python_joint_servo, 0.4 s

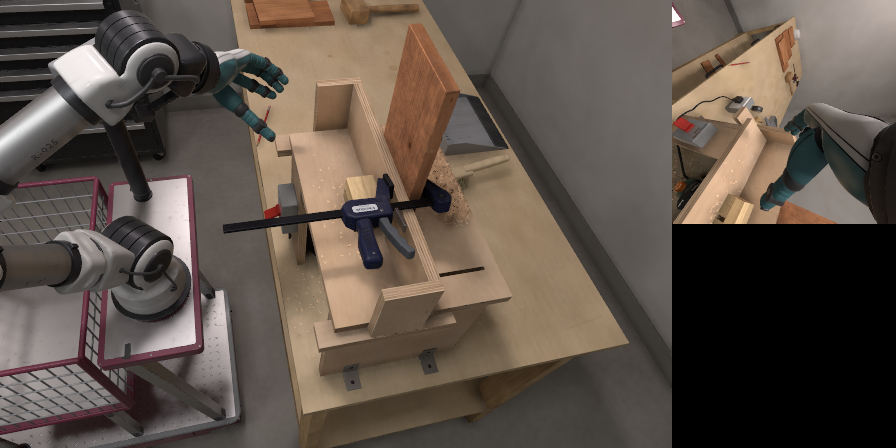R joints -48 -45 -20 112 -11 57 -71, 560 -92 1371, 71 -20 -67, 18 98 -10, 96, tips 15 -12 123, 21 104 125, 4 107 126, -13 107 122. Camera 494 -656 1866, 20 55 -81, 97 -22 9
arm.servo_j([-0.830, -0.779, -0.346, 1.954, -0.188, 1.001, -1.237])
arm.gripper.move(0.096)
arm.move_thumb(0.015, -0.012, 0.123)
arm.move_index(0.021, 0.104, 0.125)
arm.move_middle(0.004, 0.107, 0.126)
arm.move_ring(-0.013, 0.107, 0.122)

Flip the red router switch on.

arm.servo_j([-0.860, -0.731, -0.294, 1.998, -0.224, 1.156, -1.313])
arm.move_thumb(0.015, -0.013, 0.124)
arm.move_index(0.021, 0.106, 0.125)
arm.move_ring(-0.013, 0.108, 0.121)
